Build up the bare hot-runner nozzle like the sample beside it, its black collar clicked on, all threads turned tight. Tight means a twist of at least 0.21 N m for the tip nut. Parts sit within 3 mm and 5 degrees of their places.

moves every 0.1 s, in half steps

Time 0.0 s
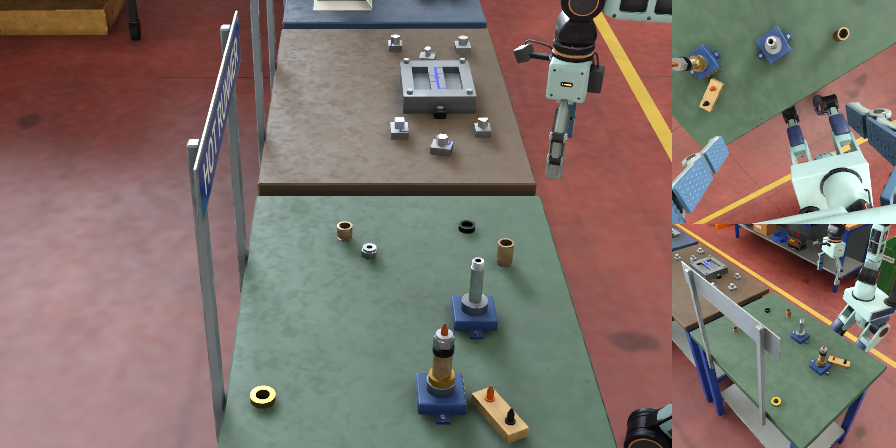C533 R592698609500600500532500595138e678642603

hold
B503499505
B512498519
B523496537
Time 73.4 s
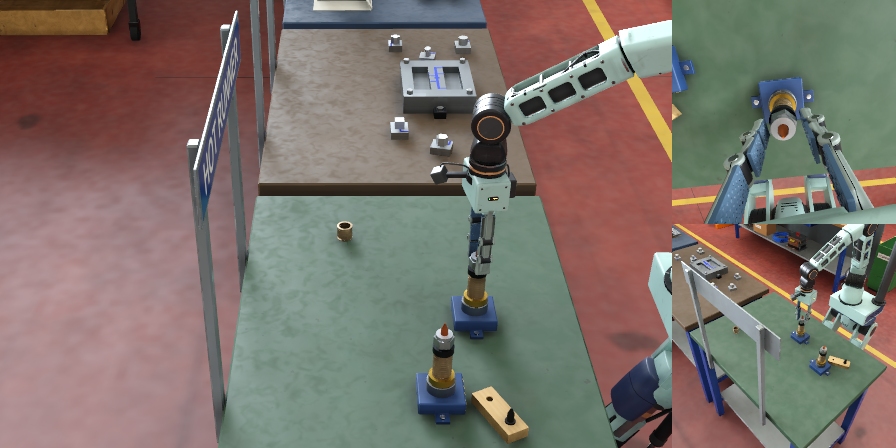C533 R564754619500600501477499597042e641644603

R500500500500390498500e498500502
R500500500500390498500
R500500498500392498500
R500500500500390498500
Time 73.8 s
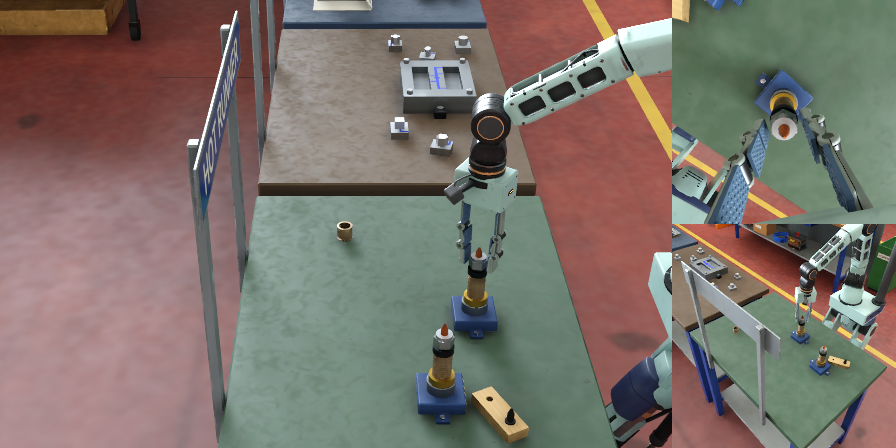C533 R564754619500600501412499548042e640644605

R500500500500388498500
R500500500500390500500
R500500500500390500500
R500500500500388498500
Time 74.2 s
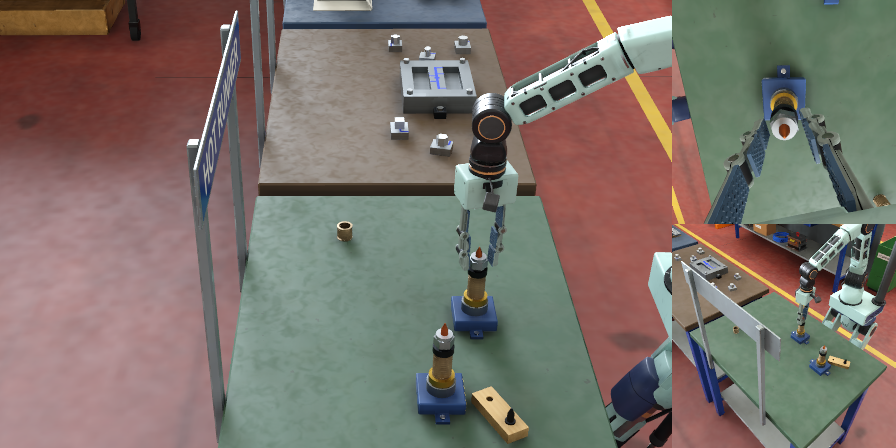C533 R564754619499600501405500467042e641644607

R498500498500388498500
R500500498500390498500
R500500500500396500500
R500500502500438500500
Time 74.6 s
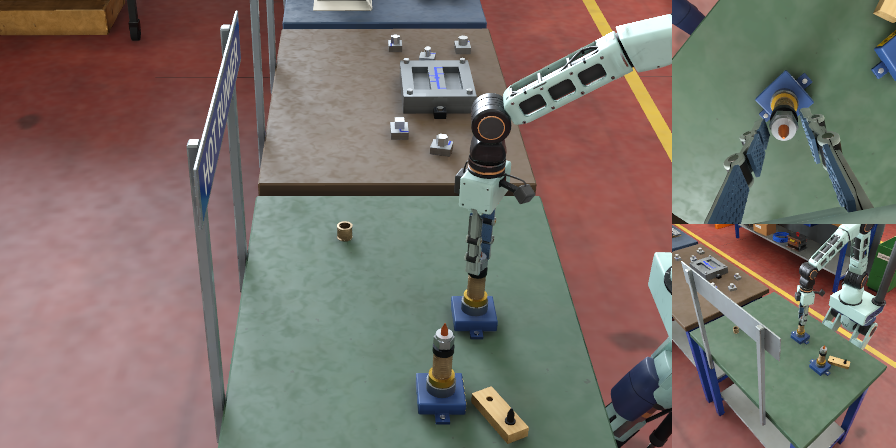C533 R563754619500600501460501408042e641644609

hold
R500500500500498500500
R500500498500500500460
R500500498500500500460
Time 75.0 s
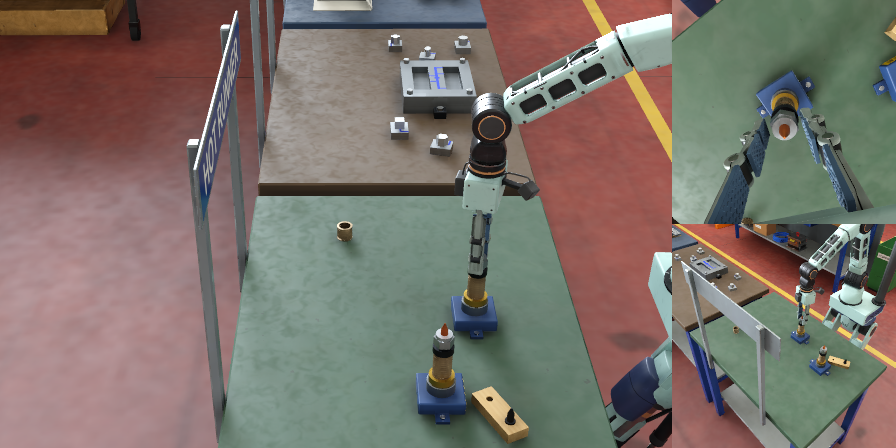C533 R564754619500600501469501405041e641644609

R500500500500500500460
hold
hold
hold
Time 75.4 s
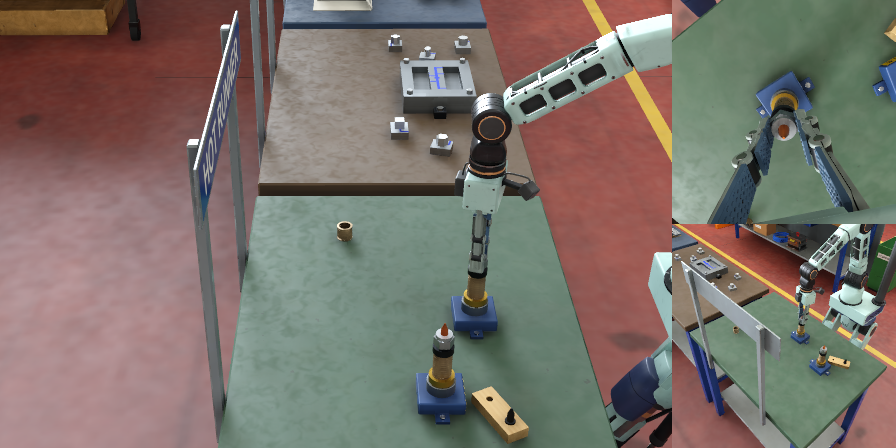C533 R564754619500600501469501405029e641644609

hold
hold
R500500500500544500500
R500500500500588502500e499502488
R500500502500602502500
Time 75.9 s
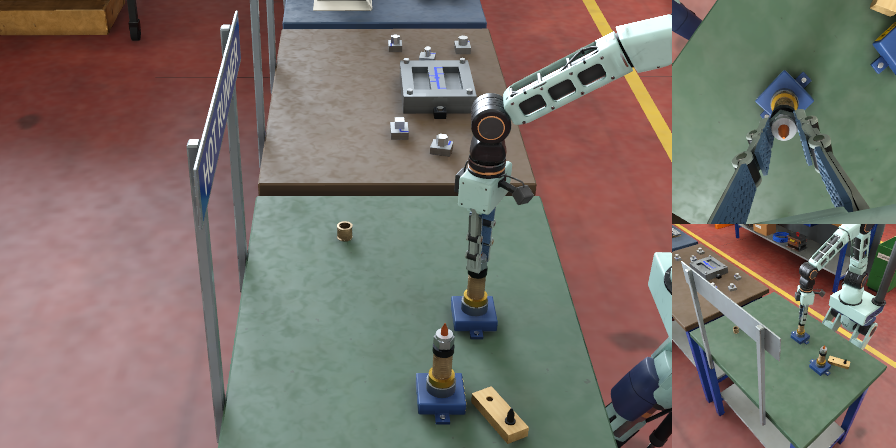C533 R564754619500600501440501420029e641644608

R500500502500602502500
R500500502500602502500
R500500502500602502500
R500500502500604502500
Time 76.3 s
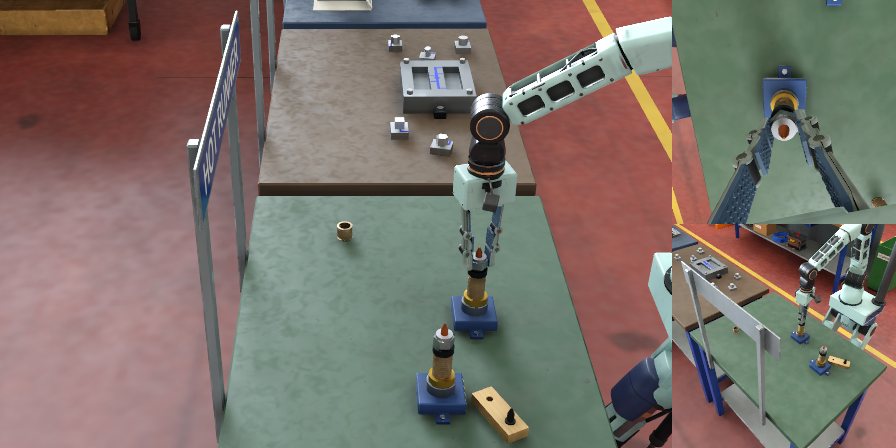C533 R563754619500600501401501485029e640644606

R500500502502606504500
R500500502502602504500
R500500502500604504500
R500500502500602504500
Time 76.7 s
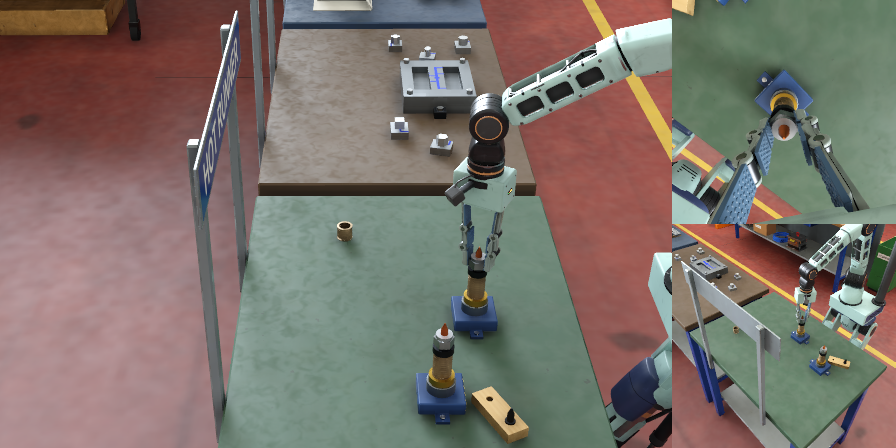C533 R563754619501600501420500560029e640644605

R500500502502604504500e502500486
R500500502502604504500
R500500502502602504500
R500500502502604504500
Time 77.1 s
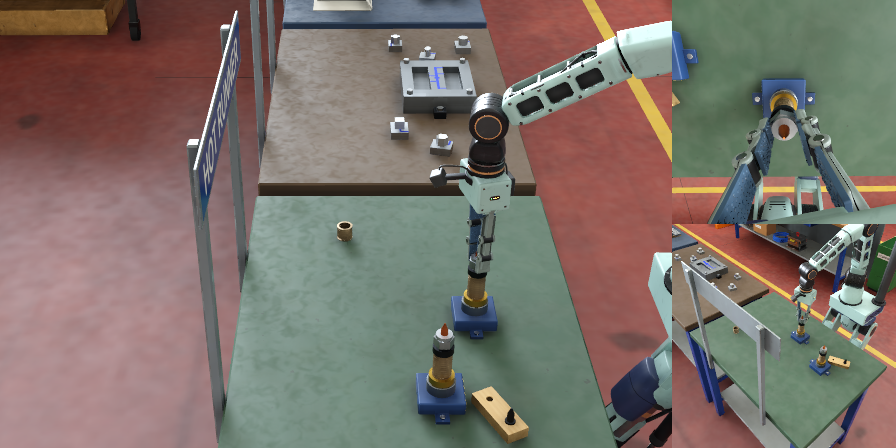C533 R563754619500600500486500599029e640645602

R500500502502604502500
R500500502502604502500
R500500502502602502500
R500500502504604502500
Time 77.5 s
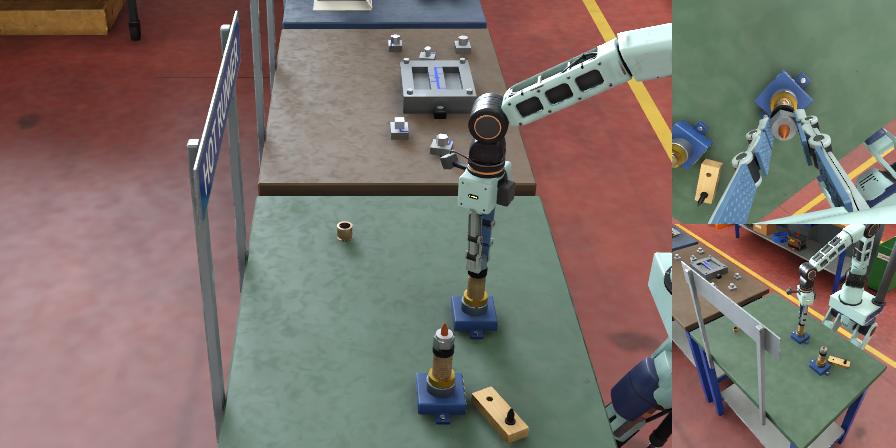C533 R563754619500600500560500580029e639645600

R500500502504604502500e502502478
R500500502502604502500
R500500502502604502500
R500500502502604502500
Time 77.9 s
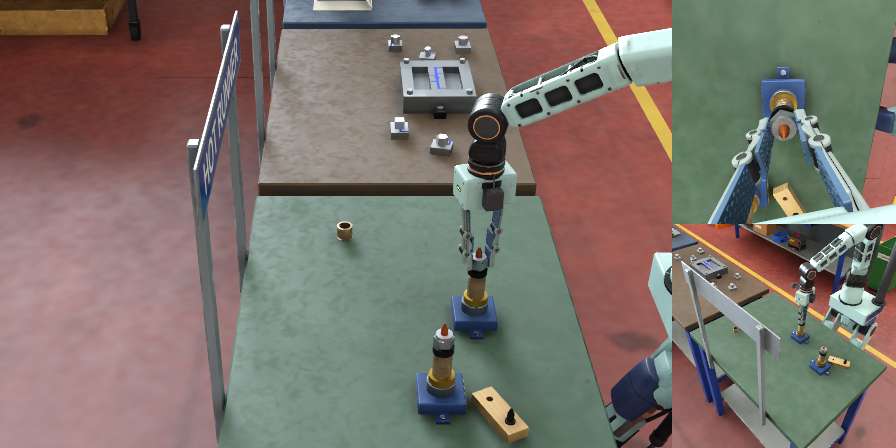C533 R564754618500600500599500514029e639646596

R500500502502602502500
R500500502504604504500e501506470
R500500502504602504500
R500498502502606504500
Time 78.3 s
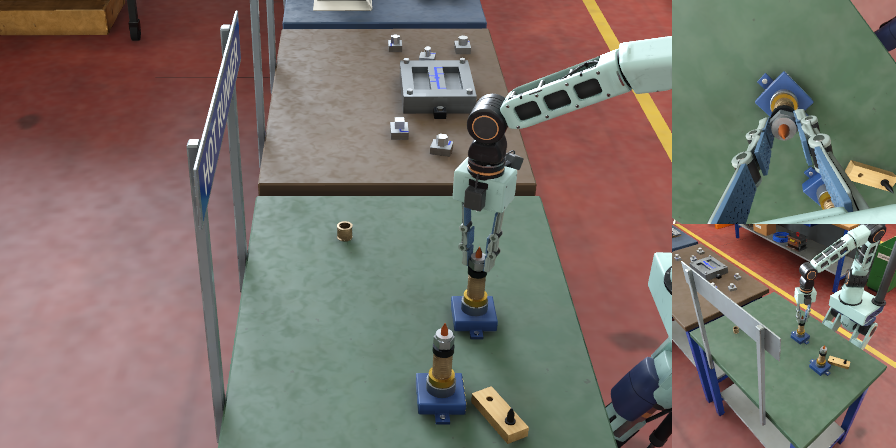C533 R563754618500600500580500440029e638647590

R500498502502604504500
R500498502502604504500
R500498502502602504500
R500498502504590504500e493520452
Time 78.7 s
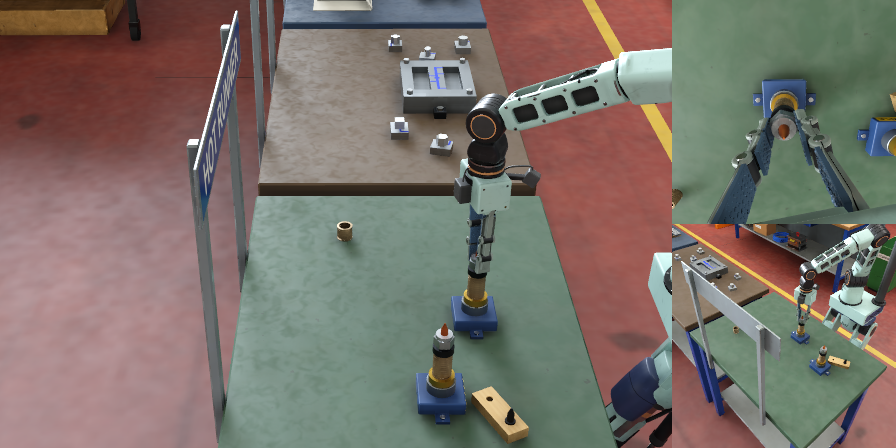C533 R563754618500600500514500401029e636650583

R500498504504578502500
R500498504504562502500e486530445
R500498504502548502500e483538437
R500498504502528502500
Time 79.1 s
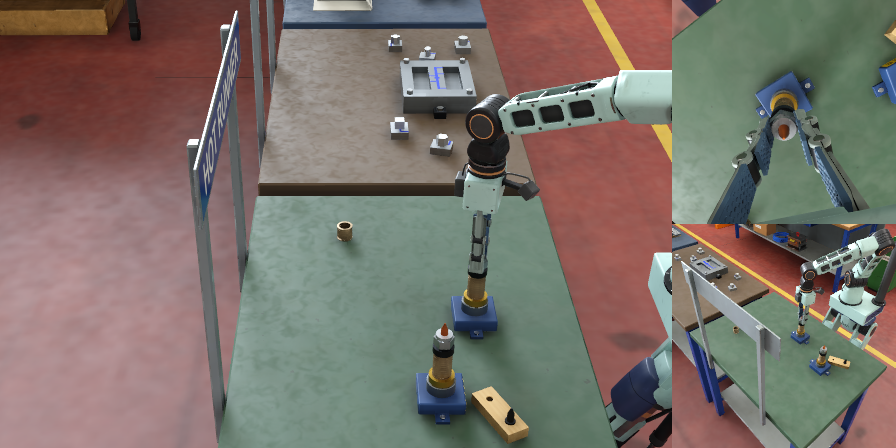C533 R563755618500600500467500406029e633656572

hold
hold
R500498504502512500500e494512483
R500498504502518500500
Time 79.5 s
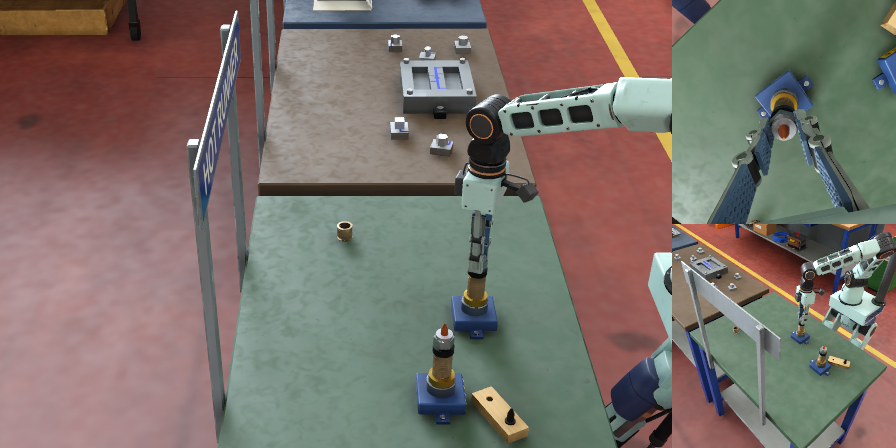C533 R563755618499600500461500408029e632658570

hold
hold
R500498504502506500521
hold
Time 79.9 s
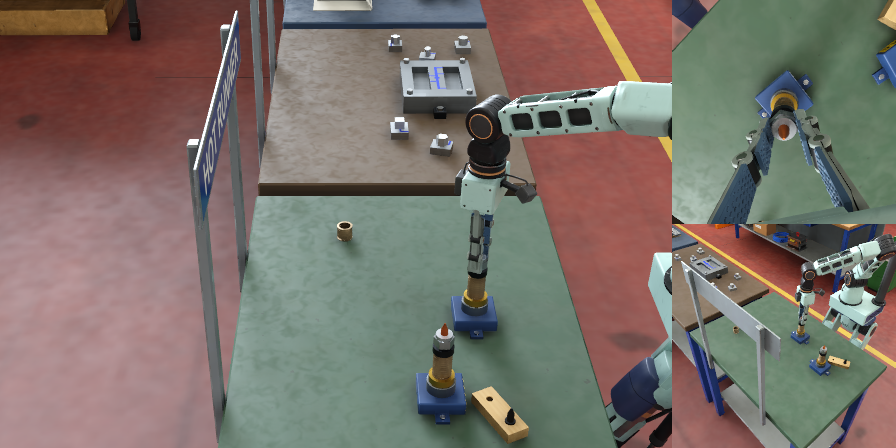C533 R563755618500600500458500409029e632659569

hold
hold
hold
hold
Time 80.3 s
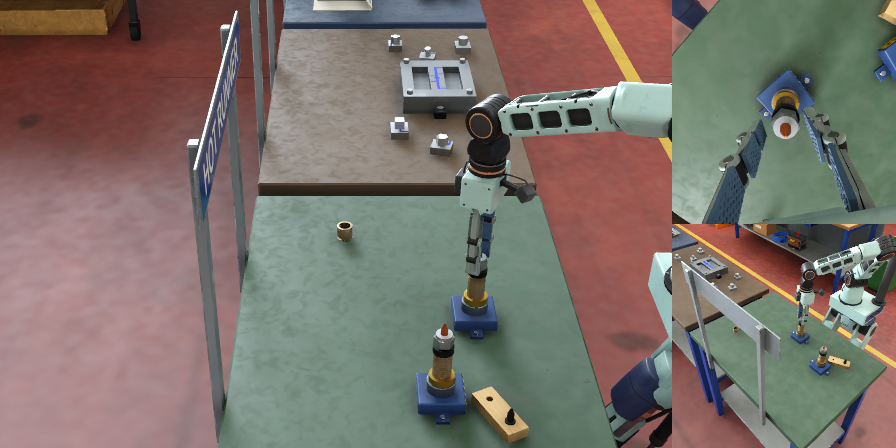C533 R563754619500600501456501410050e632659568

R500498500e497506492
R500480500e500510484
R502458498e502514478
R504434500e502520468
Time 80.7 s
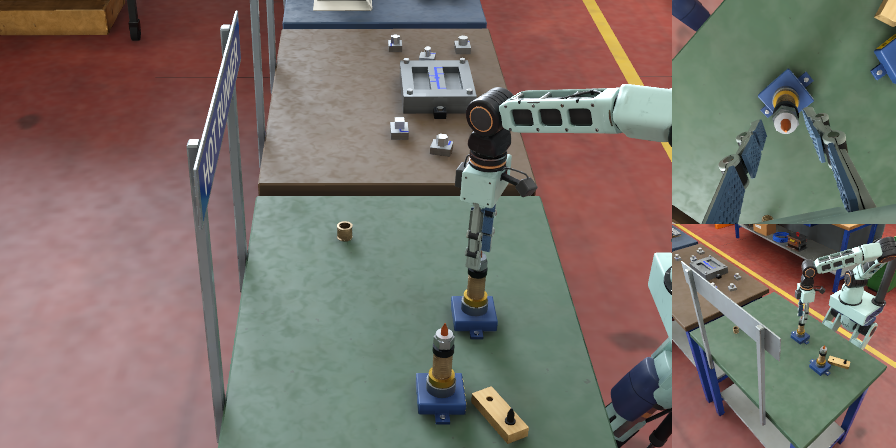C533 R564751619500600501456501410050e632661565

R510418499500500500540e500526464
R528418495500500500540e519508476
R544422495500500498540e530500481
R550434497500500498540e526506477
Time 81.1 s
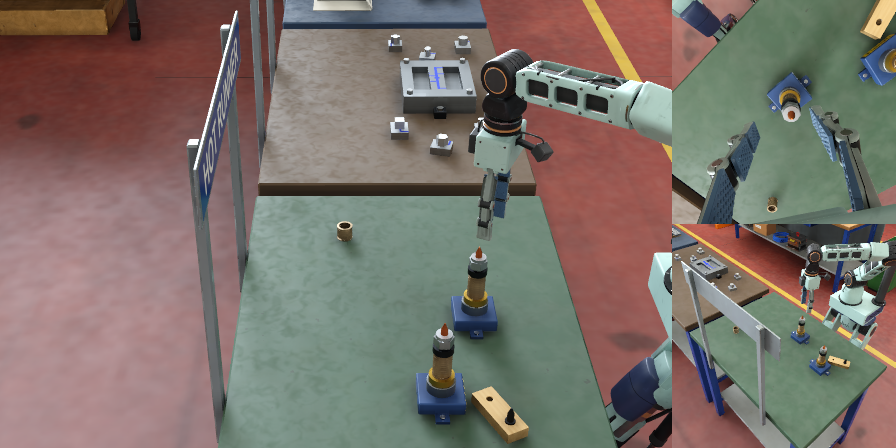C533 R569732618499600501456501410074e636663559

R548450497500500498536e528504481
R540466498e525496489
R530478499
R514492498
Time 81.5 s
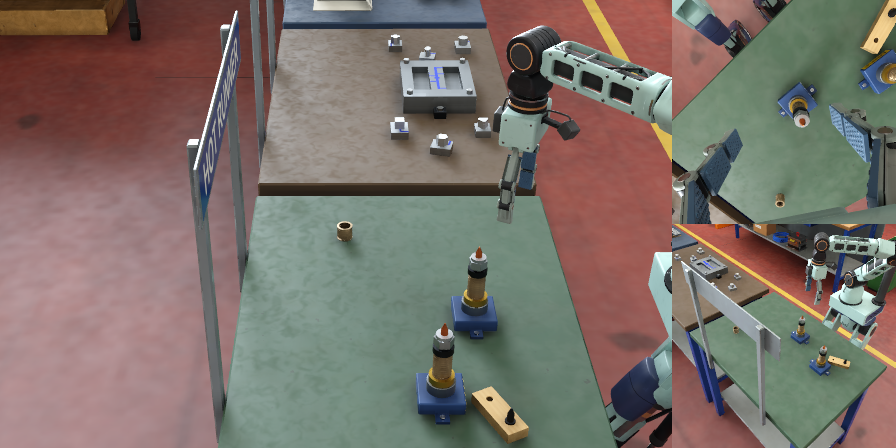C533 R578723618499600501456501410110e642663556

R504498500
hold
hold
hold
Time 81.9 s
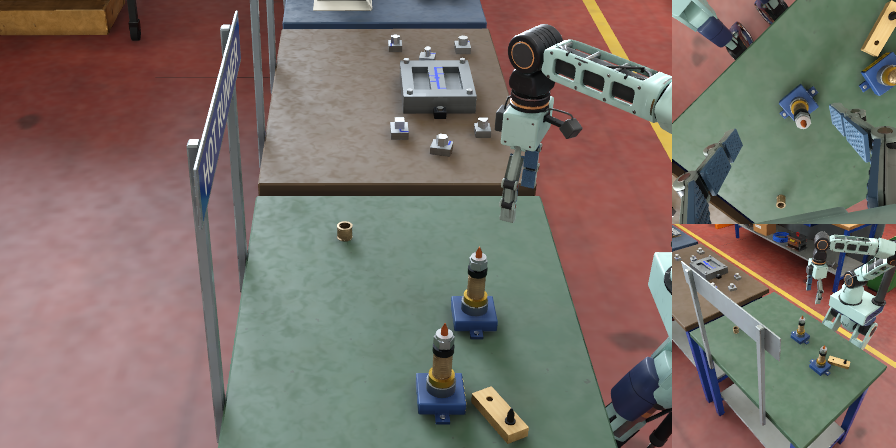C533 R579723617500600501456501410110e642663556

hold
hold
hold
hold
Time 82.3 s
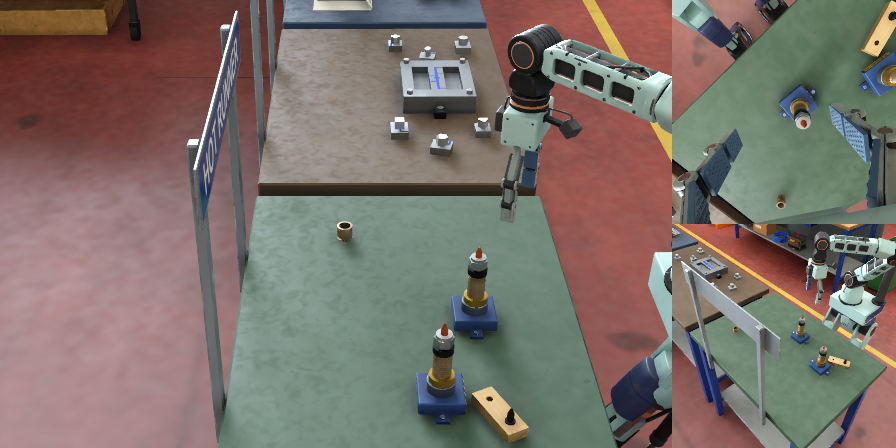C533 R579723617500600501456501410110e642663556

hold
hold
hold
hold
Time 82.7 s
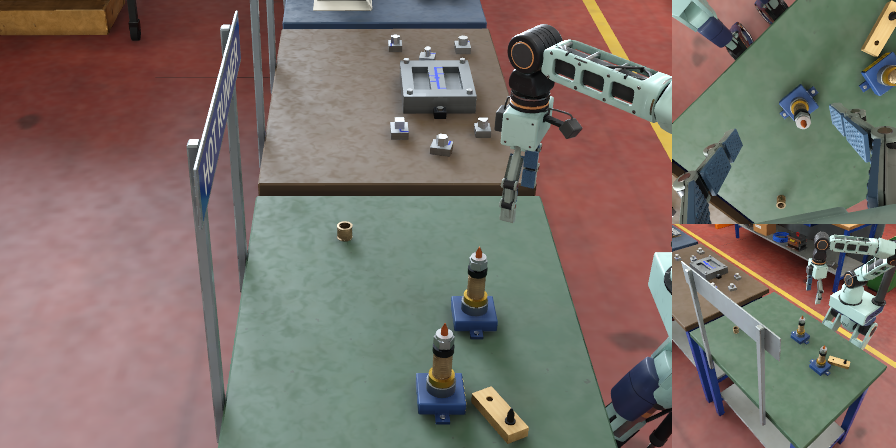C533 R579723617500600501456501410110e642663556

done
